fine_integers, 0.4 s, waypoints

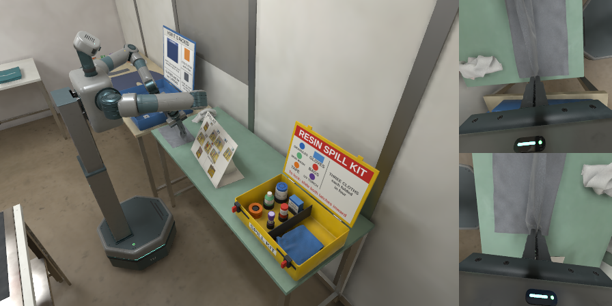R 498 -79 934, 27 5 -96, 96 -6 27, 3. L 491 172 965, 26 -6 -96, -96 6 -27, 2. Base. Camera -166 -1659 2094, 43 65 -63, 82 -57 -4
49808,-7876,93350,21556,20372,3528,305,49077,17164,96505,-20249,21682,-3367,197,0,0,0

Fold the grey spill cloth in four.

49658,-7946,93169,21533,20357,3583,589,48884,17163,96338,-20220,21647,-3470,38,-1,0,1
